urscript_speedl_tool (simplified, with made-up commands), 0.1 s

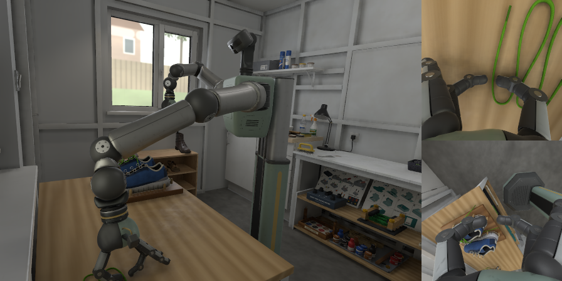R -234 168 1443, 0 100 -1, 99 0 14, 16, tips 0 -18 129, 23 102 129, 0 16 131, -23 103 129. L -179 434 531, 19 98 -10, -78 9 -61, 13, tips 0 16 128, 23 -98 133, 0 -14 130, -23 -100 131. Base. Camera 1216, 1 17 99, 100 -5 0

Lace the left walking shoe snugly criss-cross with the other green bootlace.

right: speedl(in_tool([0.000, 0.000, 0.000, 0.00, 0.00, 0.00]), a=5)
right: rq_move(224)
right: set_thumb([0.000, 0.000, 0.000])
right: set_index([0.000, 0.000, 0.000])
right: set_middle([0.000, 0.000, 0.000])
right: set_ring([0.000, 0.000, 0.000])
left: speedl(in_tool([0.000, 0.000, 0.000, 0.00, 0.00, 0.00]), a=5)
left: rq_move(240)
left: set_thumb([0.000, -0.026, 0.002])
left: set_index([0.000, 0.000, 0.000])
left: set_middle([0.000, 0.021, 0.004])
left: set_ring([0.000, 0.010, 0.010])
set_base([0.000, 0.000, 0.00])
